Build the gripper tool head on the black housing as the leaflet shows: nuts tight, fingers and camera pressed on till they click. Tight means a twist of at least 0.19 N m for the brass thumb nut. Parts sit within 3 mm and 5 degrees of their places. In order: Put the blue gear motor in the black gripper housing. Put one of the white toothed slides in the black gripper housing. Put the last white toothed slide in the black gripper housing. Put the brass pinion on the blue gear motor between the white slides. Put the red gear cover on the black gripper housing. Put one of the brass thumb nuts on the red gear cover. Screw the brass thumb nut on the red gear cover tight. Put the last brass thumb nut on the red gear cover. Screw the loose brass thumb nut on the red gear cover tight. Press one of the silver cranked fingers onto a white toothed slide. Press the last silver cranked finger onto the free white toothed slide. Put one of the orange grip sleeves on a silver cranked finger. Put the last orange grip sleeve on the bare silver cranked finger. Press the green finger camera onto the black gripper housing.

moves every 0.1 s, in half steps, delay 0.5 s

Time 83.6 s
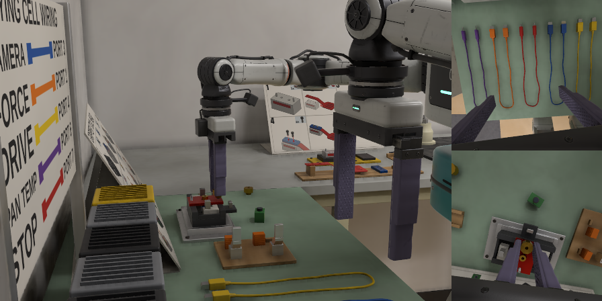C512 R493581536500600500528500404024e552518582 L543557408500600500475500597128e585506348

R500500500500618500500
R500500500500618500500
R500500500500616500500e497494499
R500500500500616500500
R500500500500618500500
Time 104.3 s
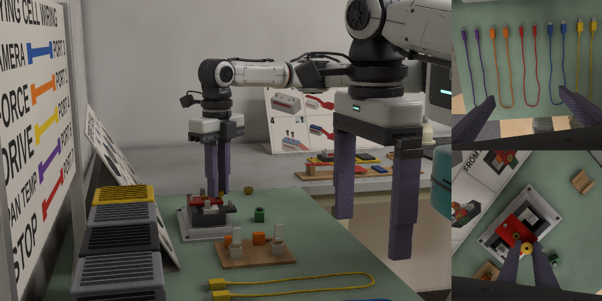C512 R493582536500600500573500569023e552520582 L543557408500600500475500597128e586505348

hold
hold
hold
R500500500500514500500
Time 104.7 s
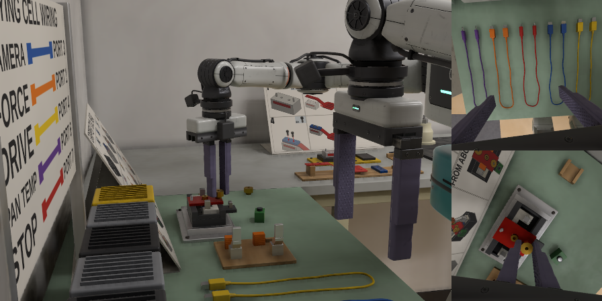C512 R493582536500600500583500556023e552521582 L543557408500600500475500597128e585505348

R500500500500528500500
R500500500500522500500
R500500500500510500500
hold
hold
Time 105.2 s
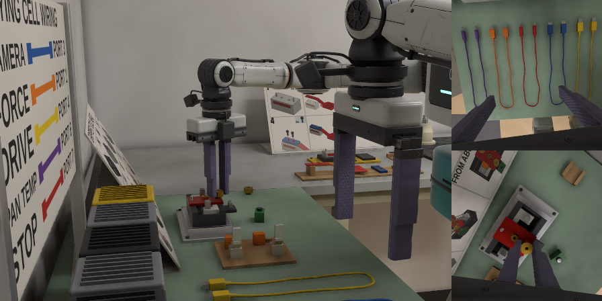C512 R493582536500600500581500559023e552521582 L543557408500600500475500597128e585505348

R500500500500502500514
R500500500500502500507
hold
hold
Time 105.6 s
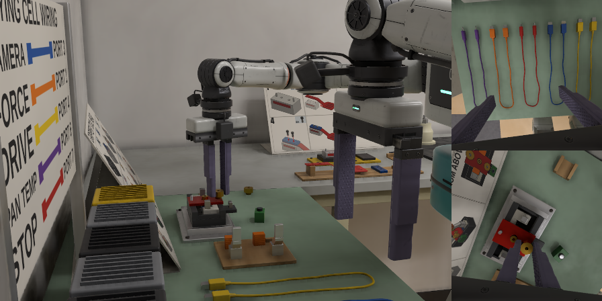C512 R493582536500600500587500549023e552521581 L543557408500600500475500597128e586505348

hold
hold
R500500500500500500505
hold
hold
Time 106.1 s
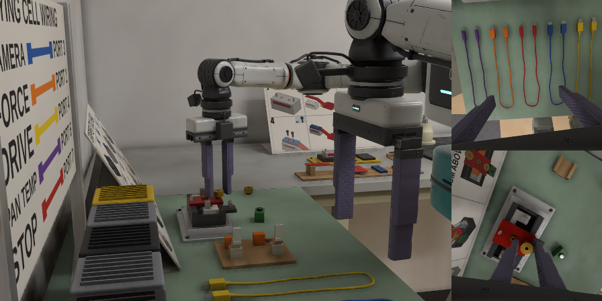C512 R493582536500600500587500548037e552521581 L543557408500600500475500597128e585505348

hold
hold
hold
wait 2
R500486500
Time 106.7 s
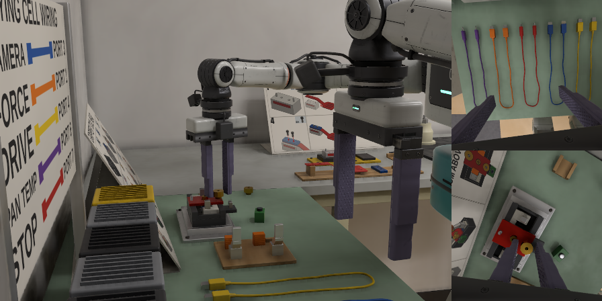C512 R493582536500600500588500548035e552521581 L543557408500600500475500597128e586505348

R501470504500494500500
R508464527500470500500
R519470555500444500507
R526488580500424500500
R533506599499412498500e556496558
R534516607499408498500e565494559
R534514607500408500500
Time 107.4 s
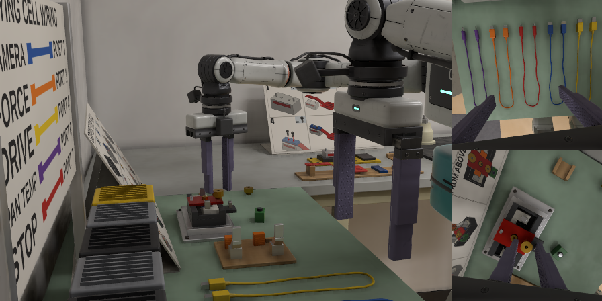C512 R493579536500600500587500550035e552520582 L543557408500600500475500597128e585505348

R536514606502408499500
R535516604502408499500
R532518603500408500500
R533522599500412500500
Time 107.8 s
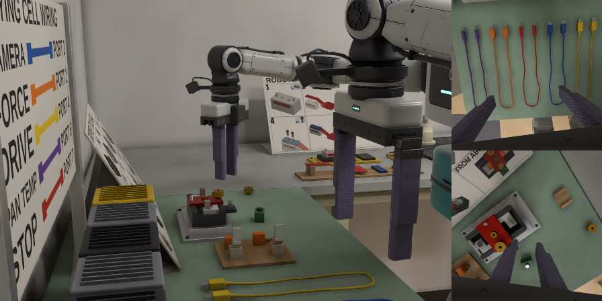C512 R499576552500600500549500587042e562518592 L543557408500600500475500597128e586506348

R524534570502430499500
R512544538502450499500
R504542516502472499500
R501534504
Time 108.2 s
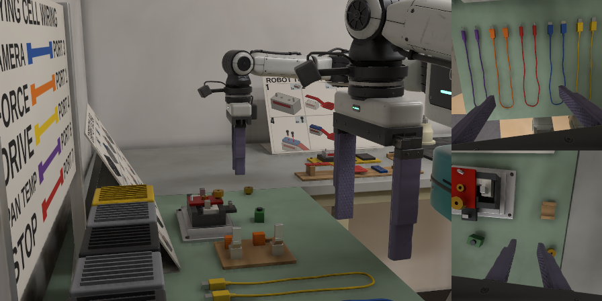C512 R506579576500600500481500598042e576518603 L543557408500600500475500597128e586506348

R500520500
hold
hold
hold
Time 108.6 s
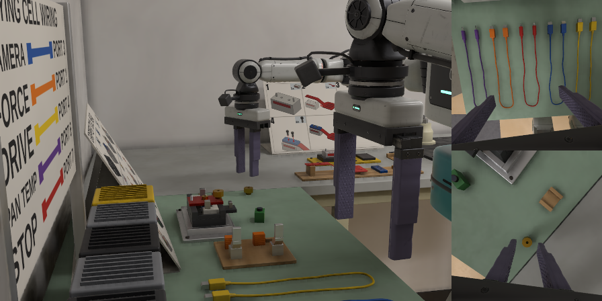C512 R511587592500600499433501574042e585519607 L543557408500600500475500597128e586506348

R502512499
R504524499
R502526499
R500522500
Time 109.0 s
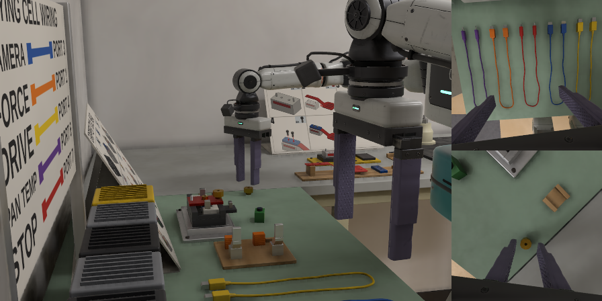C512 R511591592500600500430500571042e585520607 L543557408500600500475500597128e586506348

hold
hold
R499500498
R499500498500502500470
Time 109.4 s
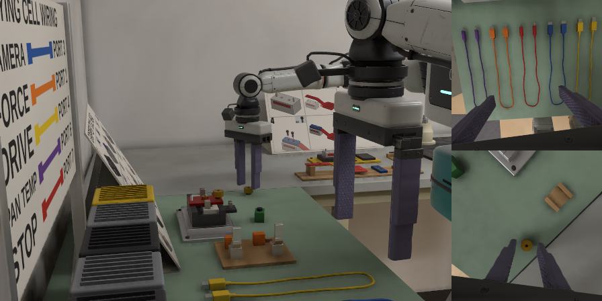C512 R512594592500600500430500572042e585521607 L543557408500600500475500597128e585506348

hold
hold
hold
hold
hold
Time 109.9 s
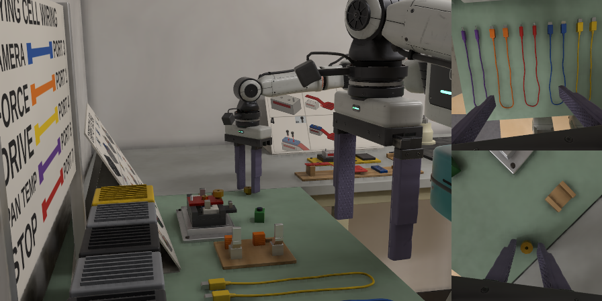C512 R512597592500600500430500572042e585522607 L543557408500600500475500597128e585506348

hold
hold
R499482498500488500500
R497464493500472500500
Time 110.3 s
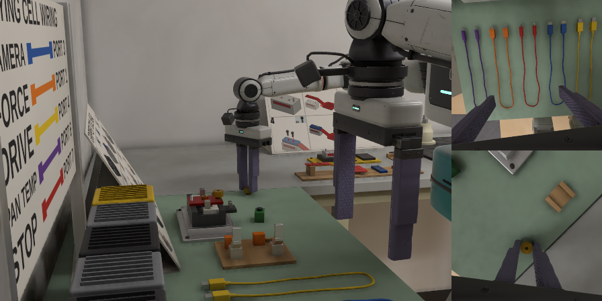C512 R512597592500600500431500572023e585522607 L543557408500600500475500597128e585506348

R483448472500446500500
R467440446500424500500e462484484
R457450426500412500500
R451462416500406500500
R449472410500406500500
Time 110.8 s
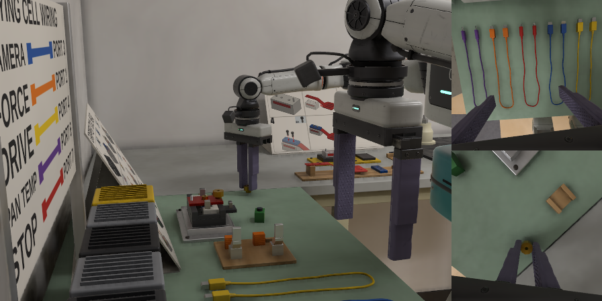C512 R512594592500600500426500567022e585521607 L543557408500600500475500597128e585506348

R449474410500406500500
R448476408501406502500
R446476409499406503500
R448476408498404501500e437484436
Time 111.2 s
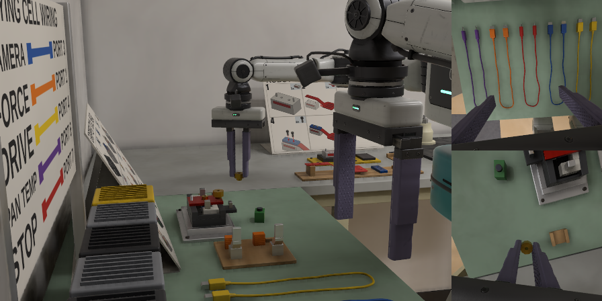C512 R504583579500600500401500515022e577519603 L543557408500600500475500597128e585505348

R449478410500404500500
R448482413501408502500
R453494420499416503500
R468512444499438503500
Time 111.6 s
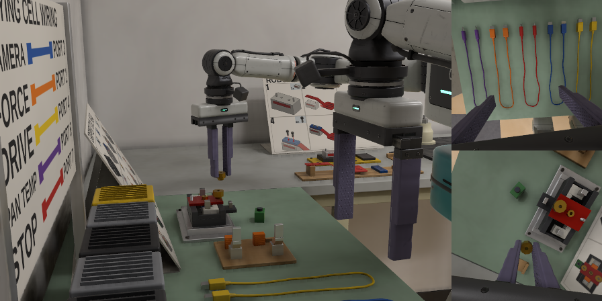C512 R493577558500600500416500445022e562519592 L543557408500600500475500597128e585505348

R485524471501464502500
R495518491500484500500
R497506499498494501500
hold
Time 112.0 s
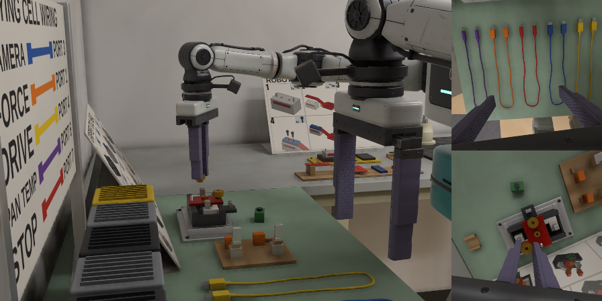C512 R483573541501600500465501406022e548516576 L543557408500600500475500597128e585505348

hold
R500502500
R502504499
R502506499
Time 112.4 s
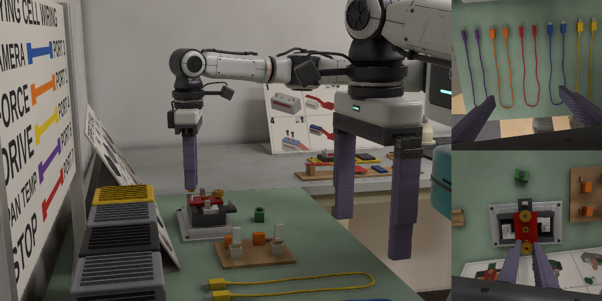C512 R478577533500600500497500400022e544517568 L543557408500600500475500597128e585505348

R501506502
R501508502
R500508500
R500508500
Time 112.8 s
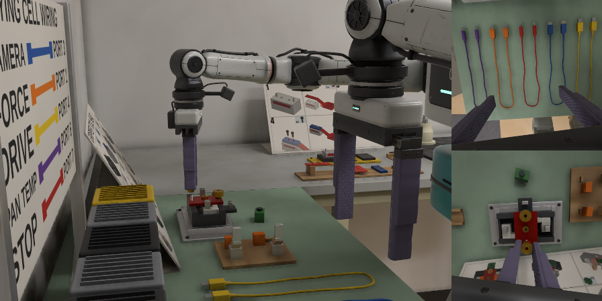C512 R478577533500600500498500400022e544517569 L543557408500600500475500597128e586505348

R500506500
R500508500
R500508500
R502506499
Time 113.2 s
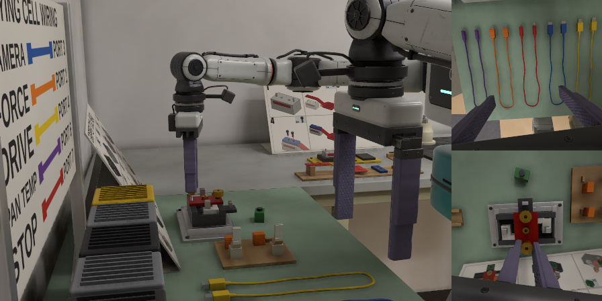C512 R478579533500600500498500400022e544518569 L543557408500600500475500597128e586505348

hold
hold
R500502500500548500500e497494499
R500502500500598500500
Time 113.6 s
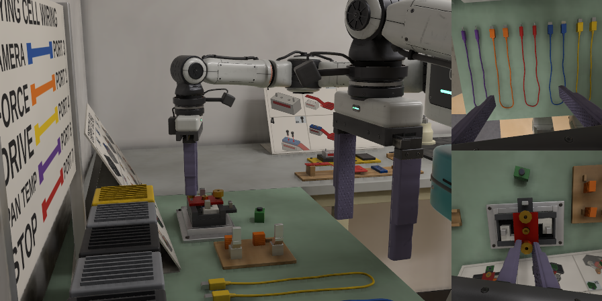C512 R478580533500600500498500400022e544519569 L543557408500600500475500597128e586505348

R500502500500614500500
R500502500500614500500
R500502500500614500500e497500497
R501502502500614500500
R501502502500614500500
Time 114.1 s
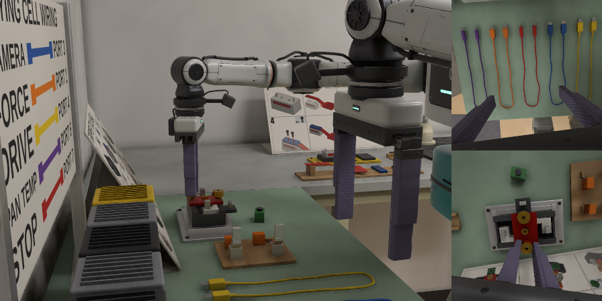C512 R478581533500600500493500400022e544518569 L543557408500600500475500597128e585506348

R503502501499614498500
R503502501500614500500e500502500
R503502501500614500500
R503502501500614500500
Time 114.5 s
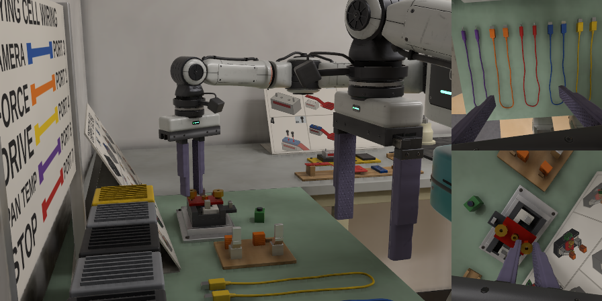C512 R478581533499600500420500441022e544519569 L543557408500600500475500597128e585506348

R503502501499614498500e500500500
R503502501499614498500
R503502501500614500500
R503502501500614500500
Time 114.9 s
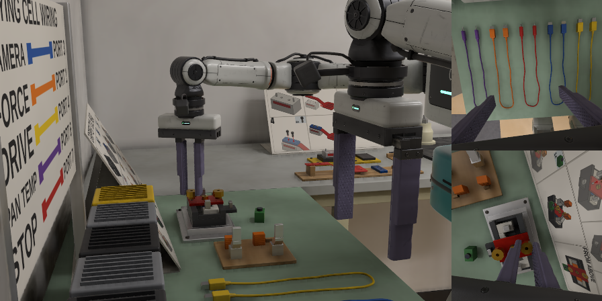C512 R478581533499600500406499534022e544520569 L543557408500600500475500597128e585505348

R504502500499614498500e500500500
R504502499499614498500
R504502499499614498500
R504502499500614500500
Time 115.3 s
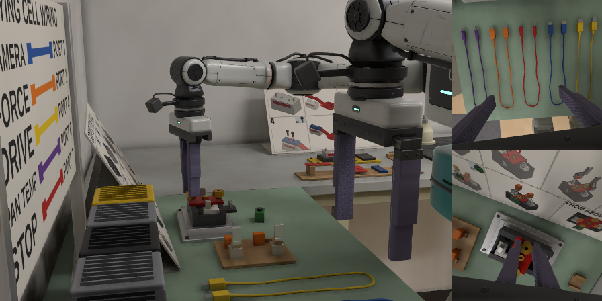C512 R478581533500600500465500594022e544520569 L543557408500600500475500597128e586506348

R504502499498614501500e499500503
R502502499498614501500
R501502497497614499500
R501500497498614501500
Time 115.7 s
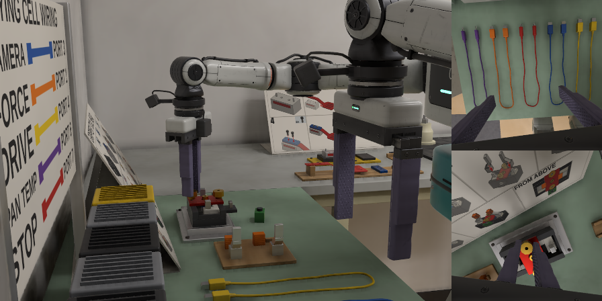C512 R478581533500600501550500587022e544521569 L543557408500600500475500597128e585505348

R501502497500606500515
R501502497500566500512
R499500498498524501500
hold
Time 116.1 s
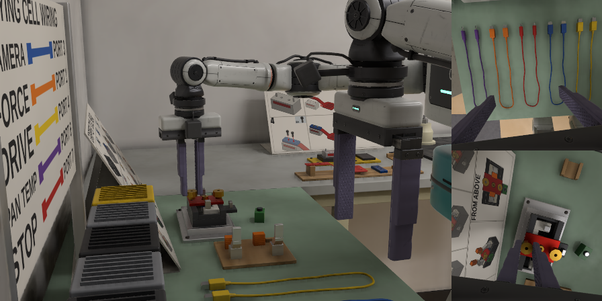C512 R478581533500600501598500518022e544521569 L543557408500600500475500597128e586505348

hold
R500500500
R500500500500490500500
R500500500500450500500e501488504
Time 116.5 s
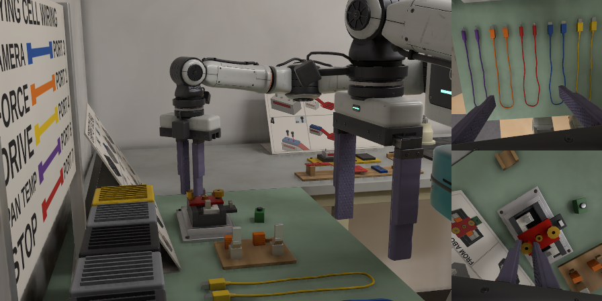C512 R479581533500600501586500448022e544523568 L543557408500600500475500597128e586505348

R500500500500406500500
R500498500500386500500
R500500500500384500500
R500500500500382500500
